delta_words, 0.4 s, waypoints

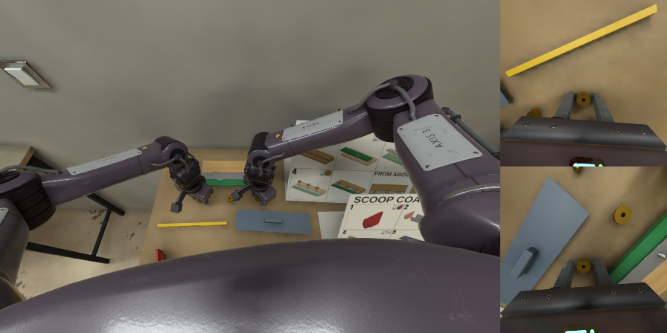R 31 729 287, 0 100 0, -65 0 76, 38. L -179 729 281, 0 100 0, -91 0 42, 37. Base. Head -8 60. Camera 1583, 0 87 50, 100 0 0

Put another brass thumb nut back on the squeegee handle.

R right 0 close 25 L right 0 tipaway 0 close 24 B500500500 E499500
